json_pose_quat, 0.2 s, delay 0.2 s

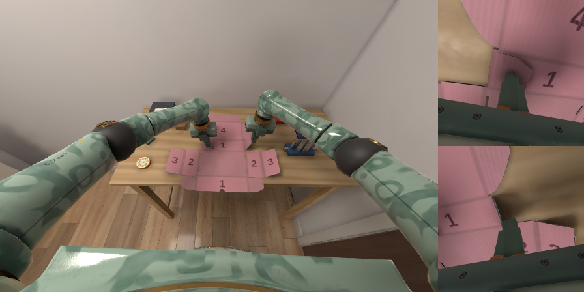R 564 -137 878, 0 9 -100, 1 -100 -9, 0. L 565 72 839, 0 -12 -99, 1 -99 12, 0. Base. Head 2 53. Camera 124 3 1409, 60 2 -80, 4 -100 0
{"right": {"position": [0.564, -0.137, 0.878], "rotation": [0.045, -0.999, -0.006, 0.000], "gripper": 0.000}, "left": {"position": [0.565, 0.072, 0.839], "rotation": [0.062, 0.998, 0.004, 0.001], "gripper": 0.000}, "base": [0.000, 0.000, 0.000], "head": [0.036, 0.925]}

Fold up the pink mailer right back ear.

{"right": {"position": [0.564, -0.096, 0.872], "rotation": [0.054, -0.999, -0.006, 0.001]}, "left": {"position": [0.566, 0.072, 0.832], "rotation": [0.062, 0.998, 0.004, 0.002]}}
